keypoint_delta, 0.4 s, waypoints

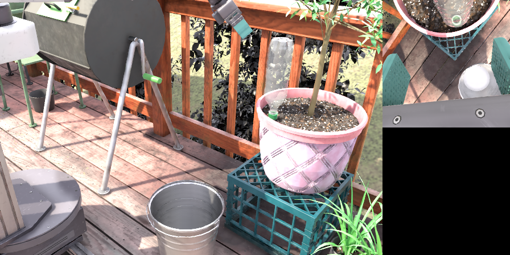R 161 274 1171, 64 76 5, 8 0 -100, 94. Camera 1135, 0 48 88, 100 0 0

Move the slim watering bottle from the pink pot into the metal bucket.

R500553500500501500500501500
